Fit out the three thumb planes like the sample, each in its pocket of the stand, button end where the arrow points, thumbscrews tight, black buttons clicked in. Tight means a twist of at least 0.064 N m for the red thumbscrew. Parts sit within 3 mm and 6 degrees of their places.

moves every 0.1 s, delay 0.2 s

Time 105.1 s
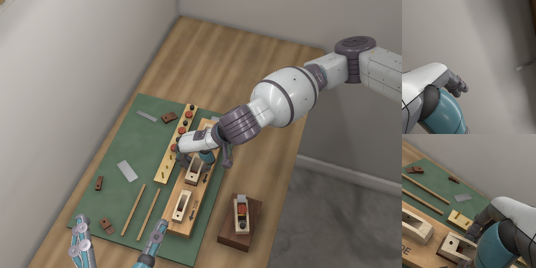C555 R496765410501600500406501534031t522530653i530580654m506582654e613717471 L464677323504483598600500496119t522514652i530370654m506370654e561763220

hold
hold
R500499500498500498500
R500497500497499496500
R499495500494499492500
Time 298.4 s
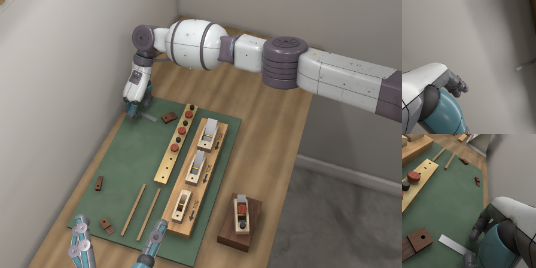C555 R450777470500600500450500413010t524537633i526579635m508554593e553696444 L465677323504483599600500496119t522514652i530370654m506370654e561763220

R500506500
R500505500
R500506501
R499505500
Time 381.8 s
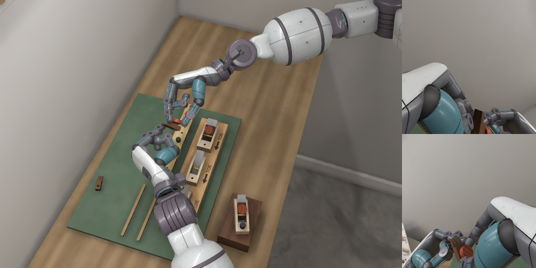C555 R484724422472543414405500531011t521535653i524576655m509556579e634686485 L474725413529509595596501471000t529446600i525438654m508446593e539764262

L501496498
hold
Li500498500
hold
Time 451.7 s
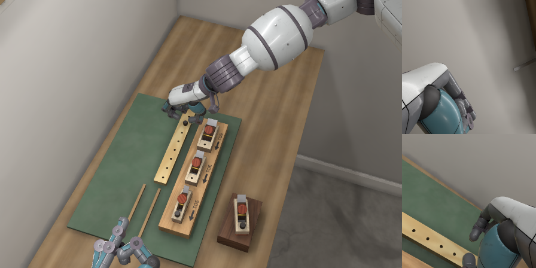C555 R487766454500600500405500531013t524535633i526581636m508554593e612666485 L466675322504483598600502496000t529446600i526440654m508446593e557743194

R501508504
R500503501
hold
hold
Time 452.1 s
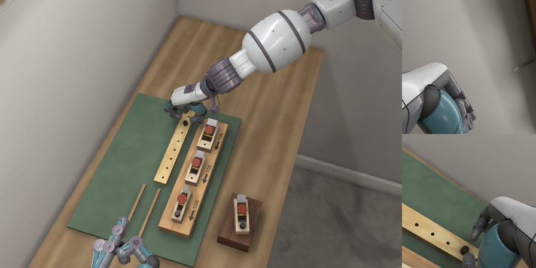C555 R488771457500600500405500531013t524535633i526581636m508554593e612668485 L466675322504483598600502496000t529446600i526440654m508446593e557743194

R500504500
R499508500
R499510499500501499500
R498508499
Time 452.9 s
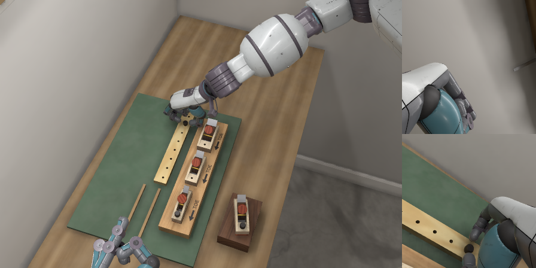C555 R487775457501600500405501532013t524535633i526581636m508554593e610671484 L466675322504483598600502496000t529446600i526440654m508446593e557743194

hold
Rt500501501i500498500
Rt500504500i500495500
hold
Rt500504500i500495500
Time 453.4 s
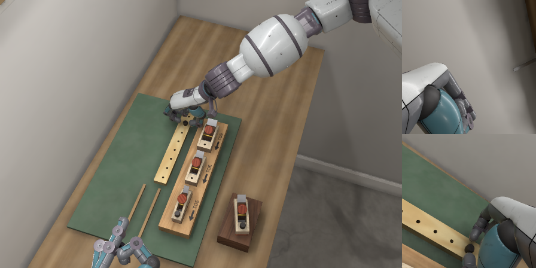C555 R487775457501600500405501532013t524535633i526581636m508554593e610671484 L466676322504483598600502496000t529446600i526440654m508446593e557743194

Rt500503500i500495500
Ri501495500
Rt500503500i501495500
Rt501504500i501495500
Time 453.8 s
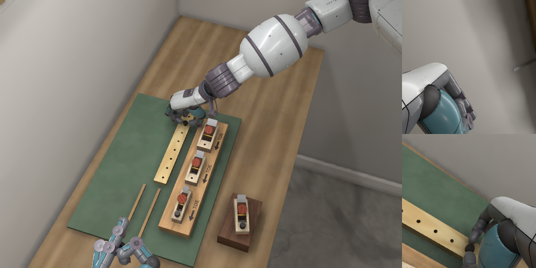C555 R487775457501600500405501532006t524538634i527574636m508554593e610671484 L466676322504483598600502496000t529446600i526440654m508446593e557743194

Rt500500499i500499499
Rt501502498i500498498m500500499
Rt501504497i501496497m500500496
Rt501506498i501495498
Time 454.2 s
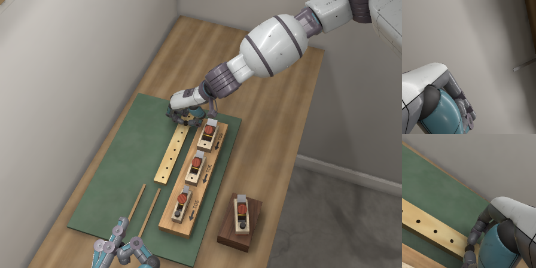C555 R487775457501600500405501532004t524539634i527572636m508554593e610671484 L466676322504483598600502496000t529446600i526440654m508446593e557743194

Rm500500496
Ri501494498m500500496
Rt501505499m500500496
Rm500500496
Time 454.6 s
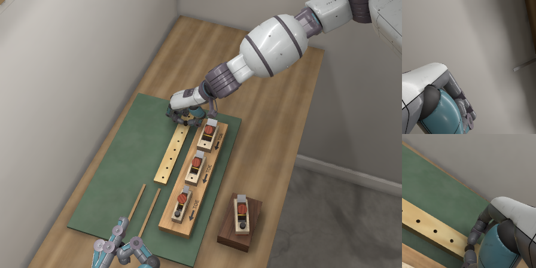C555 R487775457501600500405501532003t524540632i527571636m508554588e610671484 L466675322504483598600502496000t529446600i526440654m508446593e557743194

Ri501494497m500500496
hold
R501501500m500500496
R501499500
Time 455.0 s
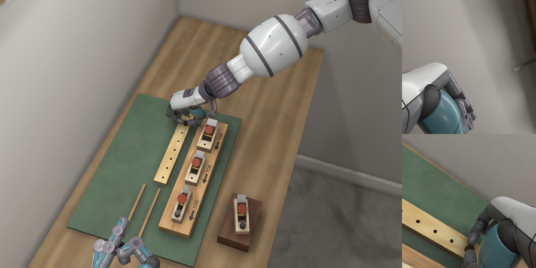C555 R487775457501600500405501532002t524540633i528571636m508554583e610671484 L466675322504483598600502496000t529446600i526440654m508446593e557743194

R500495500
R500491500m500501498
R500487500
R500484499e503490501
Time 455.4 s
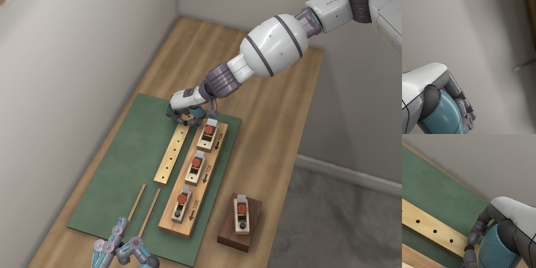C555 R487774457501600500405501532002t524540633i528571636m508555580e611670484 L466676322504483598600502496000t529446600i526440654m508446593e557743194

R500478496e503487501
R500472491e504486502
R502468481e504487502
R503464473e501487501
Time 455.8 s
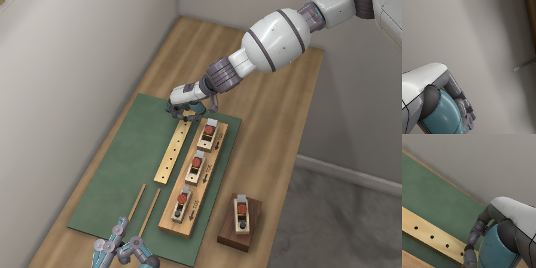C555 R487766456500600500405500532003t524540633i528571636m508556579e612666485 L466675322504483598600502496000t529446600i526440654m508446593e557743194

R502464465e497487499
R504473458e491491498
R504484452e485496496
R504493449500500500500e480500495
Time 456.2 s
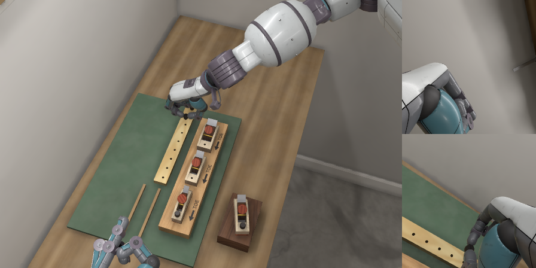C555 R489752444500600500405500532003t524540633i528571636m508556579e612661485 L466675322504483598600502496000t529446600i526440654m508446593e557743194

R503498447e475502493
R505506447e471506491
R505513449e469510489
R505520453500501500500e469514488
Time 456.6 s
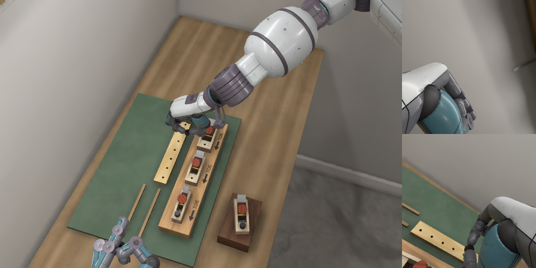C555 R491750423500600500405500532003t524540633i528571636m508556579e602662482 L466676322504483598600502496000t529446600i526440654m508446593e557743194

R504528461e472518488
R503528470e477519490
R502522483e486514493
R502515492t500503500i500495497
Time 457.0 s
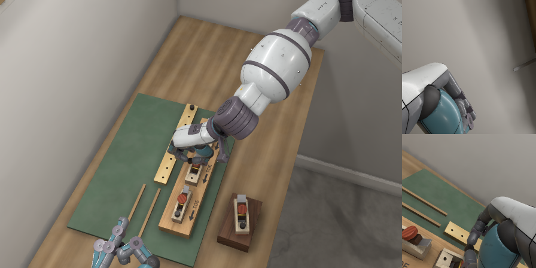C555 R492758405500600500406500533003t524540633i528571636m508556579e591668478 L466675322504483598600502496000t529446600i526440654m508446593e557743194

R500505498t500502500i500496498m500500501
Rm500500503
Rt500503499m500499504
hold
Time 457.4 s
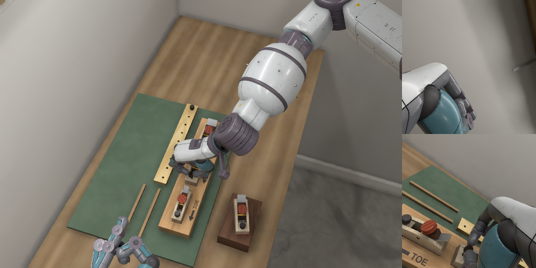C555 R493764402500600500406500533001t524541633i527569635m508555579e589671477 L466675322504483598600502496000t529446600i526440654m508446593e557743194

Rm500500502
R501499501500499500500i500498499
R502497501m500500501
hold
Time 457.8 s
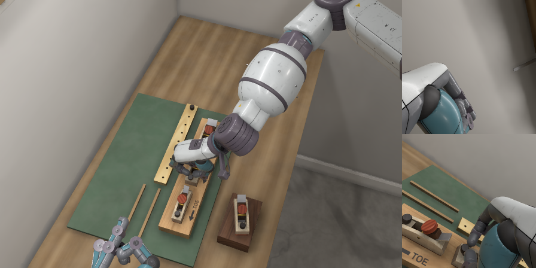C555 R493763402500600500405500532000t524541633i527569635m508555583e589671477 L466676322504483598600502496000t529446600i526440654m508446593e557743194

R500500500
R500503500
R500503500
R500502500
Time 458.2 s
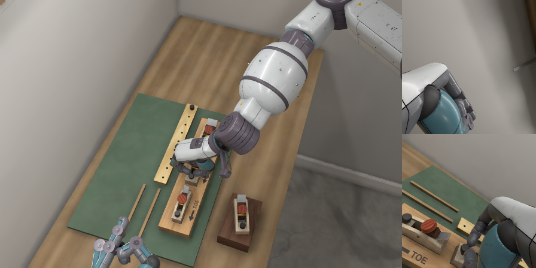C555 R493763402500600500405500532000t524541633i527569635m508555583e590671477 L466675322504483598600502496000t529446600i526440654m508446593e557743194

R500502500
hold
R500502500
R500502500
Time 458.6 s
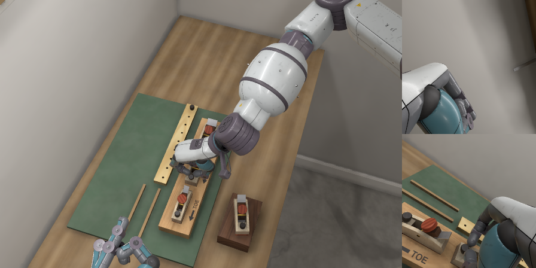C555 R493764402500600500405500532000t524541633i527569635m508555583e590671477 L466675322504483598600502496000t529446600i526440654m508446593e557743194

R500502500
hold
R500501500
hold
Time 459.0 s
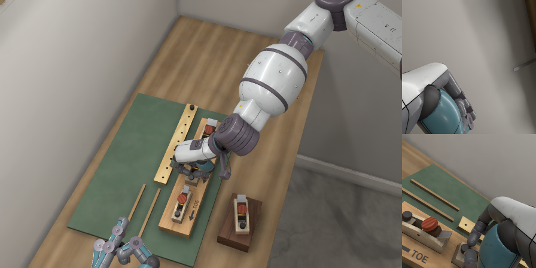C555 R493765402500600500405500532000t524541633i527569635m508555583e590672477 L466675322504483598600502496000t529446600i526440654m508446593e557743194

hold
Rt500501500i500499500
Rt500500501i500499500
Rt500499500i500501500
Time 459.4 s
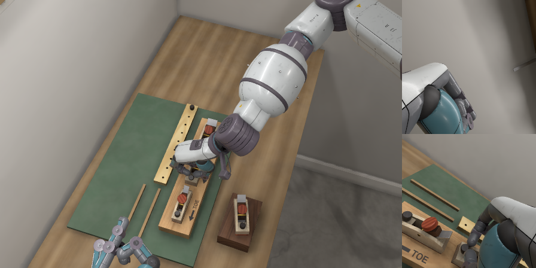C555 R493765402500600500405500532000t524541633i527569635m508555583e590672477 L466676322504483598600502496000t529446600i526440654m508446593e557743194

hold
Rt500498500i500502500
Rt500496500i499507500m500500503
Rt500493500i498510500m500500506
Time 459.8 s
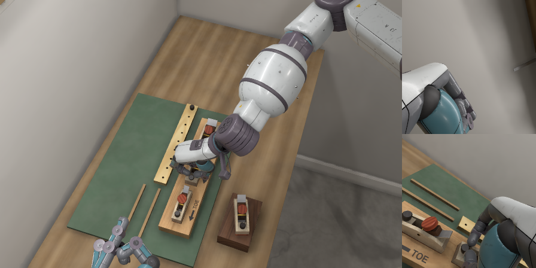C555 R493765402500600500405500532002t524541633i527570635m508555583e590672477 L466676322504483598600502496000t529446600i526440654m508446593e557743194

Ri499509500m500500507
Rt500498500m500500503
Rm500500504
hold
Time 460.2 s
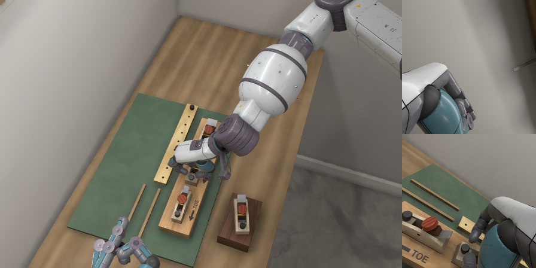C555 R493765402500600500405500532013t524534633i526580635m508554590e590672477 L466676322504483598600502496000t529446600i526440654m508446593e557743194

R500498500
R500495500
R500492500
R500491500
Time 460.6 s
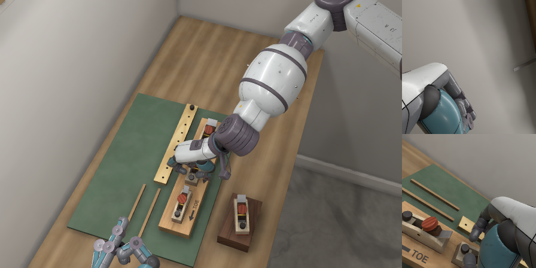C555 R493764402500600500405500532012t524535634i526581635m508554593e590671477 L466676322504483598600502496000t529446600i526440654m508446593e557743194

R500491500
R500492500
hold
hold
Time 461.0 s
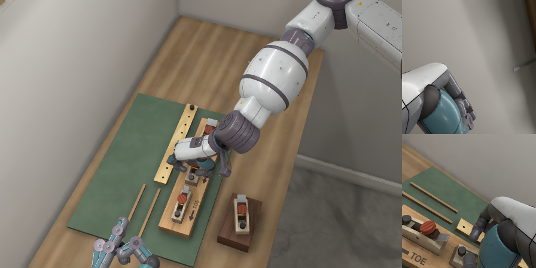C555 R493761402500600500405500532012t524535633i526581635m508554593e591670477 L466676322504483598600502496000t529446600i526440654m508446593e557743194

hold
R500501498505500499500e489496495
R500502496510500498500
R499504493515500497500
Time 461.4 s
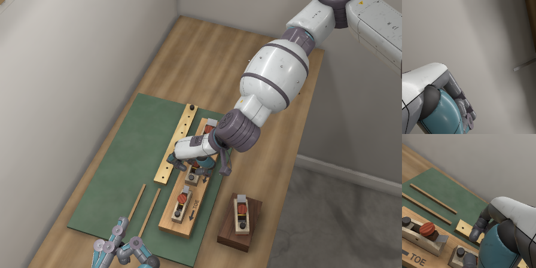C555 R493760402500600502405500532012t524535633i526581635m508554593e589669477 L466675323504483598600502496000t529446600i526440654m508446593e557743194

R499506493517501497500
R498505493519500497500e458497476
R499505494519500496500e459496475
R499505495515500497500e468499478
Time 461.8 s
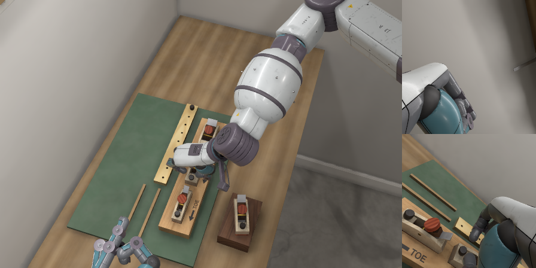C555 R493762401504598521405497532012t524535634i526581635m508554593e576669470 L466676322504483598600502496000t529446600i526440654m508446593e557743194

R500506497510500498500e480501485
R501508501
R502509503
R501506504501500500500
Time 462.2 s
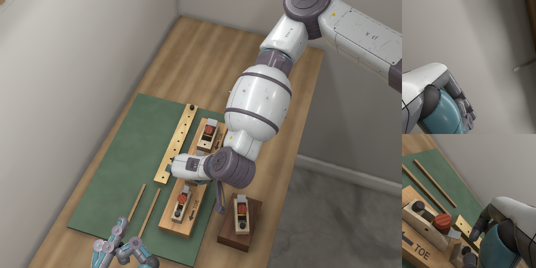C555 R493765400507592538405494531012t524535634i526581635m508554593e567669463 L466676322504483598600502496000t529446600i526440654m508446593e557743194

R500505503
hold
hold
hold
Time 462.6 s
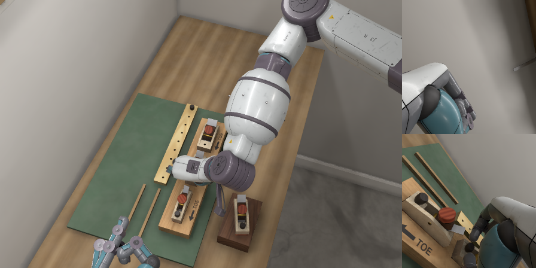C555 R494767401507592539405494531012t524535634i526581635m508554593e567670463 L466676322504483598600502496000t529446600i526440654m508446593e557743194

hold
R501501500t500502500i500498500
R501501500499501500500t500505500i500495500
hold
Ri500495500
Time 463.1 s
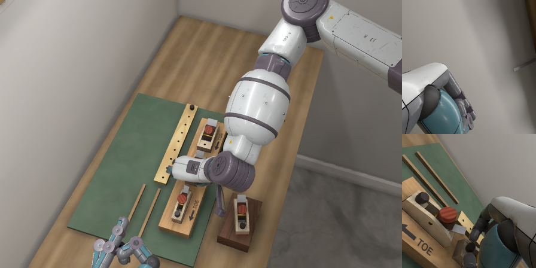C555 R494767401507592539405494531011t524536633i526580635m508554593e567670463 L466676322504483598600502496000t529446600i526440654m508446593e557743194

Rt500502500i500495500
Rt500502500i500495500
Rt500498499i500500499
Rt501500498i501499498m500500499
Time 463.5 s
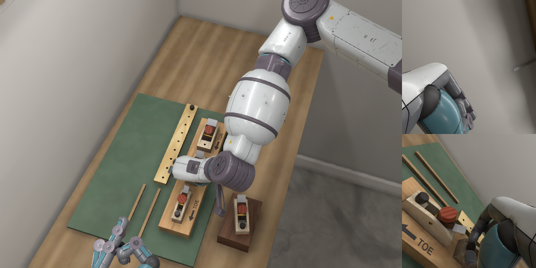C555 R494767401507592538405494532004t524540634i527574636m508554593e567670464 L466676322504483598600502496000t529446600i526440654m508446593e557743194

Rt501502498i501498498m500499496
Rt501504499i501497499
Ri500497500m500500496
Rm500500496
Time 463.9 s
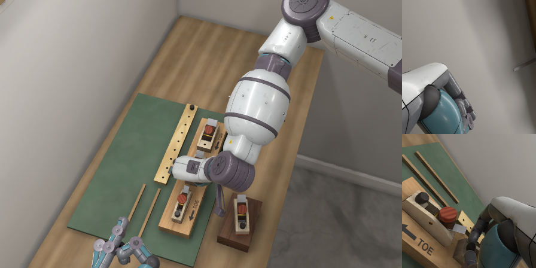C555 R494767401507592538405494532004t524540632i527573634m508554590e567670464 L466676322504483598600502496000t529446600i526440654m508446593e557743194

Ri500497499m500500496
Rt500503499i500496499m500500496
Rm500500496
hold
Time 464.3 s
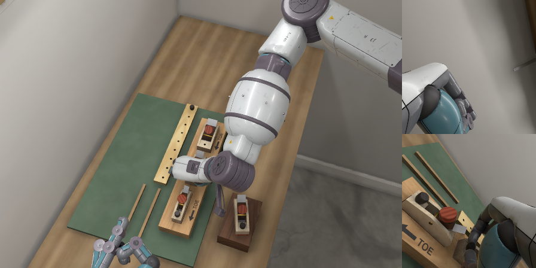C555 R494767401507592538405494532003t524540633i527573635m509554585e567670464 L466676322504483598600502496000t529446600i526440654m508446593e557743194

Rm500501497
hold
hold
R500500501493500502500
R500500503485499503500
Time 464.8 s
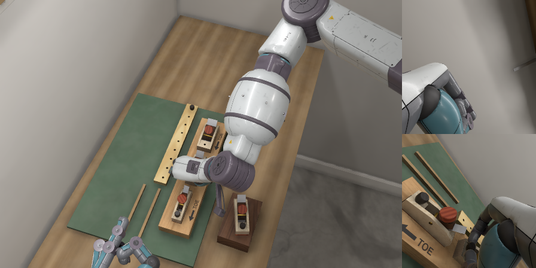C555 R494767401507592538405494532003t524540633i527573636m509555581e567670463 L466676322504483598600502496000t529446600i526440654m508446593e557743194

R502500505481500504500e537501524
R502500506481500504500e537501523
R501500505481500504500e538503521
R500501504482500504500e537506519
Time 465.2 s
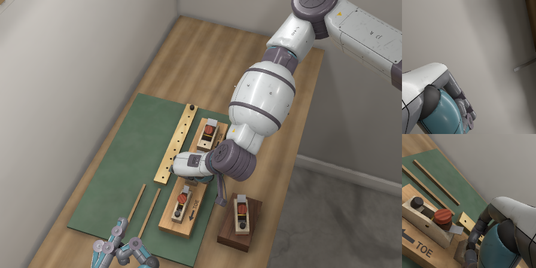C555 R494767401504598520406497533003t524541633i527573636m509555581e580671471 L466675322504483598600502496000t529446600i526440654m508446593e557743194

R500499503488500503500e525503512
hold
hold
hold
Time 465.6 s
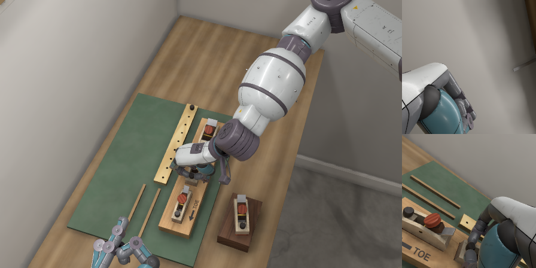C555 R494767402500600501406499533003t524541633i527572636m509555581e589673476 L466676322504483598600502496000t529446600i526440654m508446593e557743194

hold
R500501500
hold
R500502500
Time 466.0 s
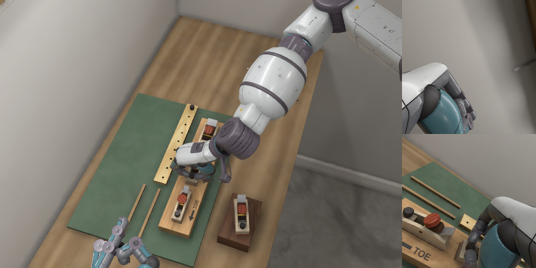C555 R494767402499600500406499533003t524541633i527572636m509555581e589673476 L466676322504483598600502496000t529446600i526440654m508446593e557743194

R500502500
R500500500
hold
hold
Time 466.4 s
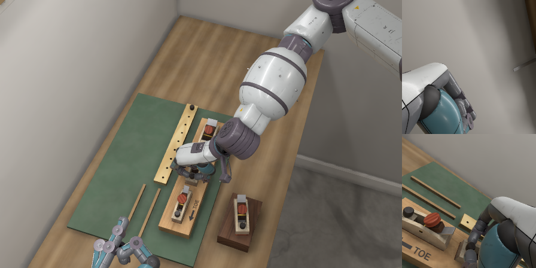C555 R494768402499600500406499533003t524541633i527572635m509555581e589673476 L466675322504483598600502496000t529446600i526440654m508446593e557743194

hold
hold
hold
Rt501502500i501497498
Rt500501500i500498499
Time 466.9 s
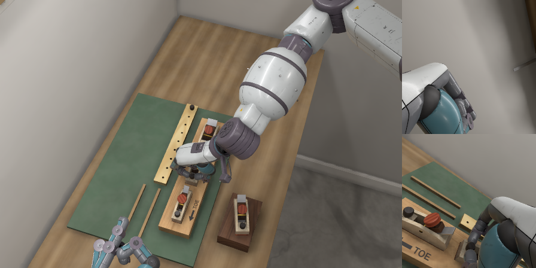C555 R494768402499600500406499533003t524541633i527572636m509555581e589673476 L466676322504483598600502496000t529446600i526440654m508446593e557743194

Rt500499500i500501500
hold
Rt500499500i500501500
Rt500499500i500501500
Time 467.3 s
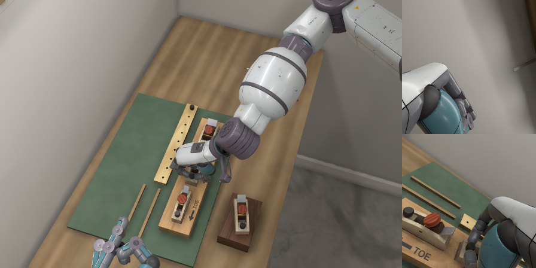C555 R494767402499600500406499533005t524540633i527574636m509555581e589673476 L466676322504483598600502496000t529446600i526440654m508446593e557743194

Rt500498500i500502500
Rt500493502i499507500m500500502
Rt500492502i499509500m500499507
Rt500493501i499505500m500499509
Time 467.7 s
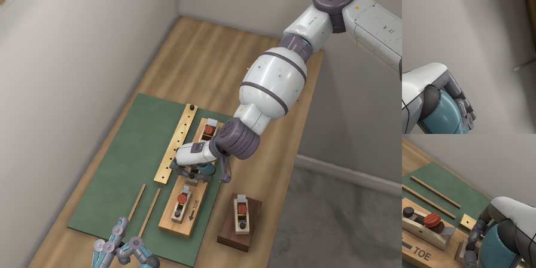C555 R494767402499600500406499533008t524538633i527576636m509555581e589673476 L466676322504483598600502496000t529446600i526440654m508446593e557743194

Rt500496500m500500508
R500500500m500500505
R500498500t500497500m500500504
R500495500t500503500
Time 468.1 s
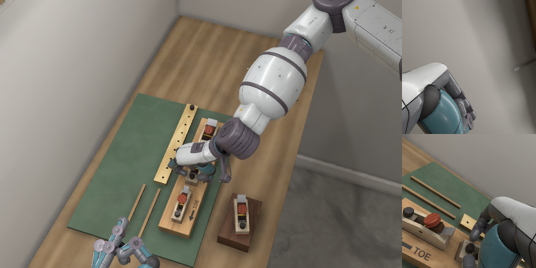C555 R494767402499600500406499533016t524532633i526582636m509554591e589673476 L466676322504483598600502496000t529446600i526440654m508446593e557743194

R500492500t501504499i501496498m500501500
R500490500t501508498i501493497m500500497
R500490500t500501500i500501500m500501500
R500493500m500500501
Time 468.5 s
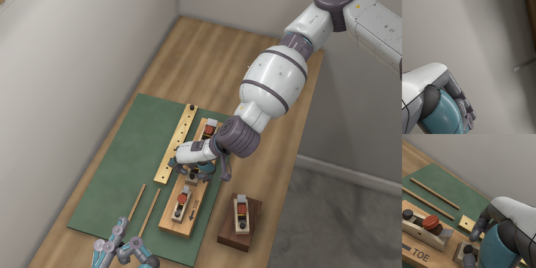C555 R494765402499600500406499533011t525535632i526578634m509554592e590672477 L466675322504483598600502496000t529446600i526440654m508446593e557743194

Rt499499501i499504502m500500502
hold
hold
R495499502
R491499503500499500500
